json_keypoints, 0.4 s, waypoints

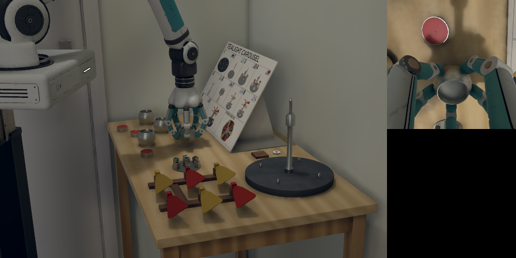R 368 415 822, 0 0 -100, 74 -67 0, 51, tips 0 -32 145, 33 -11 146, 21 28 146, -20 26 146, -30 -9 146. Base. Camera 655 -1158 1357, -16 94 -31, 99 16 -3
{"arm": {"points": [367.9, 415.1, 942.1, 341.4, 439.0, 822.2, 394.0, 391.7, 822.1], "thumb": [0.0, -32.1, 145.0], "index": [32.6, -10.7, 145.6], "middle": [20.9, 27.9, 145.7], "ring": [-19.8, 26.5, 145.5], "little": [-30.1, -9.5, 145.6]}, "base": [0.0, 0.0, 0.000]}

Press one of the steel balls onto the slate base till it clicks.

{"arm": {"points": [403.3, 356.6, 975.3, 381.0, 373.0, 855.3, 425.9, 340.1, 855.3], "thumb": [0.0, -4.2, 130.1], "index": [-6.4, 2.3, 120.6], "middle": [-3.8, -5.9, 120.4], "ring": [4.3, -5.5, 120.6], "little": [9.2, 2.7, 118.7]}}
